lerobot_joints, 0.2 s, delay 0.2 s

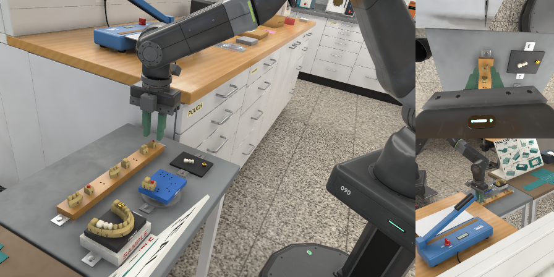R joints 34 58 62 0 60 -73, 542 -404 54, 0 0 -100, -63 78 0, 26. Torso joints 410. Camera 826 195 429, -53 -69 -49, -83 53 14
{"j1.pos": 33.9, "j2.pos": 57.7, "j3.pos": 62.3, "j4.pos": -0.2, "j5.pos": 60.0, "j6.pos": -72.7, "grip.pos": 24, "t1.pos": 409.9}

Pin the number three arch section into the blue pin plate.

{"j1.pos": 33.9, "j2.pos": 59.5, "j3.pos": 62.6, "j4.pos": -0.2, "j5.pos": 57.8, "j6.pos": -72.6, "grip.pos": 24, "t1.pos": 409.9}
